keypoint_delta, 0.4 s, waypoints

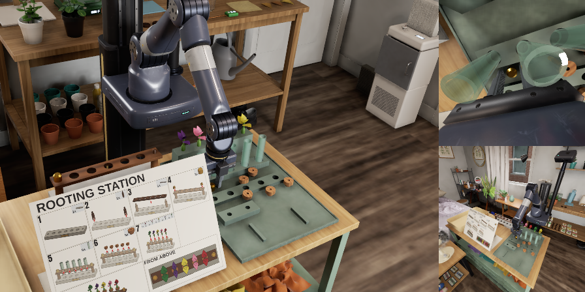R 62 994 1204, -5 100 8, 85 0 53, 34. Base. Camera 1019, 5 58 82, 100 -8 0

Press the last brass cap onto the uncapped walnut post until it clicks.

R500501500528499518471499482
